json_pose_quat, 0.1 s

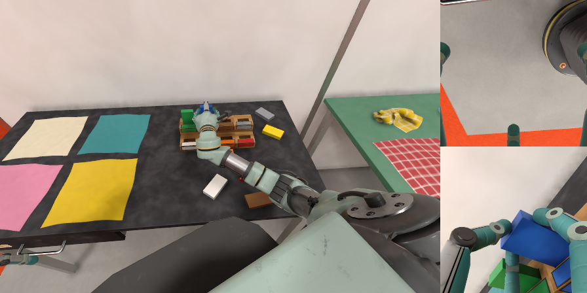R 687 -293 957, 91 -40 -8, -8 4 -100, 37, tips 0 -11 147, 30 16 149, -31 16 149. L 378 380 951, 0 0 -100, 0 -100 0, 142, tips 0 82 147, 71 -41 147, -71 -41 147. Base. Head -28 49. Camera 94 -36 1449, 58 -32 -75, -48 -88 0
{"right": {"position": [0.687, -0.293, 0.957], "rotation": [0.373, -0.403, 0.616, -0.565], "gripper": 0.037, "thumb": [0.000, -0.011, 0.147], "index": [0.030, 0.016, 0.149], "middle": [-0.031, 0.016, 0.149]}, "left": {"position": [0.378, 0.380, 0.951], "rotation": [0.002, 1.000, 0.000, 0.001], "gripper": 0.142, "thumb": [0.000, 0.082, 0.147], "index": [0.071, -0.041, 0.147], "middle": [-0.071, -0.041, 0.147]}, "base": [0.000, 0.000, 0.000], "head": [-0.497, 0.849]}

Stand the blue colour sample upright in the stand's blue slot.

{"right": {"position": [0.687, -0.294, 0.954], "gripper": 0.023, "thumb": [0.000, -0.009, 0.147], "index": [0.019, 0.013, 0.147], "middle": [-0.020, 0.012, 0.146]}, "left": {"position": [0.378, 0.379, 0.951]}}
